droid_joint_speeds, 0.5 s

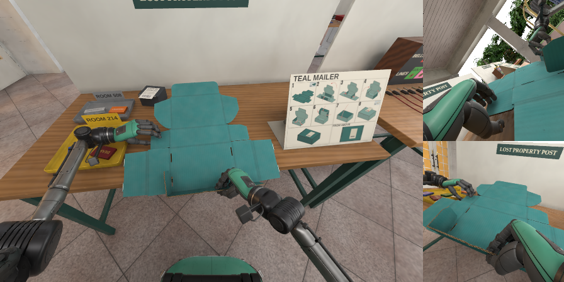R joints -15 26 -21 135 21 -41 26, 370 -24 812, 15 56 -82, 94 18 30, 0, tips 14 33 123, 21 44 123, 4 47 124, -12 48 118, -27 47 109. L joints 34 30 -3 63 111 -84 -99, 559 236 844, 31 -66 -69, -6 71 -70, 42, tips 15 -18 124, 21 -75 126, 4 -75 125, -12 -76 121, -27 -77 109. Torso joints 229. Base. Head 0 39. Camera 146 0 1279, 68 0 -73, 0 -100 0

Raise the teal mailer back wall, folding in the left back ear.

[0.00, 0.00, 0.00, 0.00, 0.00, 0.00, 0.00, 1.00, 0.000, 0.000, 0.000, 0.000, 0.000, 0.000, 0.000, 0.000, 0.000, 0.000, 0.000, 0.000, 0.000, 0.000, 0.000, -0.01, 0.11, -0.13, 0.29, -0.06, 0.08, 0.31, 0.64, 0.000, 0.001, 0.000, 0.000, 0.020, 0.000, -0.001, 0.003, 0.000, 0.000, 0.017, 0.000, 0.000, 0.018, 0.000, 0.001, 0.000, 0.000, 0.000, 0.00, 0.00]
